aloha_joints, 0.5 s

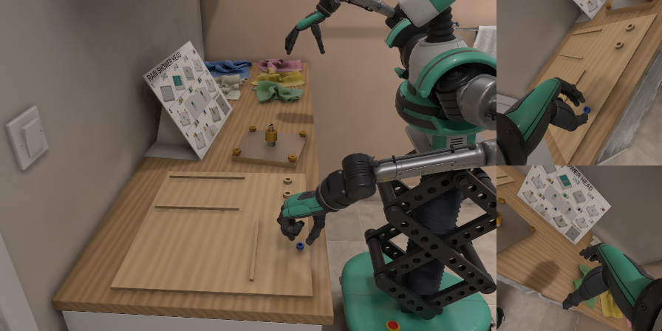R joints 75 99 -35 131 -88 80 -143, 400 -328 239, 0 0 -100, 100 0 0, 96, tips 15 -12 123, 21 106 124, 4 106 125, -13 107 122, -28 104 102. L joints 68 108 -72 108 122 -43 -43, 418 467 51, 4 -2 -100, -87 48 -4, 22, tips 15 -29 124, 24 -65 126, 6 -65 125, -10 -40 66, -22 -39 60. Torso joints 212. Base. Camera 446 1185 625, 10 -87 -49, -100 -10 -3
[1.188, 1.885, -1.254, 1.877, 2.126, -0.756, -0.744, 0.22, 0.015, -0.029, 0.124, 0.024, -0.065, 0.126, 0.006, -0.065, 0.125, -0.010, -0.040, 0.066, -0.022, -0.039, 0.060, 1.305, 1.726, -0.609, 2.294, -1.537, 1.400, -2.501, 1.00, 0.015, -0.012, 0.123, 0.021, 0.106, 0.124, 0.004, 0.106, 0.125, -0.013, 0.107, 0.122, -0.028, 0.104, 0.102, 0.212, 0.000, 0.000, 0.000]

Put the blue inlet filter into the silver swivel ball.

[1.172, 1.857, -1.290, 1.855, 2.134, -0.719, -0.771, 0.23, 0.015, -0.028, 0.124, 0.024, -0.065, 0.126, 0.006, -0.065, 0.125, -0.010, -0.041, 0.066, -0.021, -0.039, 0.060, 1.305, 1.726, -0.609, 2.294, -1.537, 1.400, -2.501, 1.00, 0.015, -0.012, 0.123, 0.021, 0.106, 0.124, 0.004, 0.106, 0.125, -0.013, 0.107, 0.122, -0.028, 0.104, 0.102, 0.212, 0.000, 0.000, 0.000]
